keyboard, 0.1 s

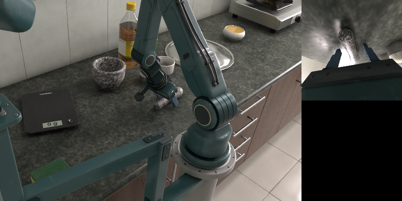R 118 698 971, 36 84 41, -75 0 66, 66. Camera 717, 5 59 81, 100 -8 0

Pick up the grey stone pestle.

> x40
